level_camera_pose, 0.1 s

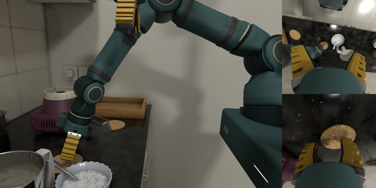R -212 312 539, -33 94 -7, 20 0 -98, 55. L -27 -27 467, 0 100 0, -9 0 -100, 87. Camera 343, 0 24 97, 100 -2 0
R447578385467594493520500402055 L493493367500600500491500400087

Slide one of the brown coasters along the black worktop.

R442576380467594493520500402054
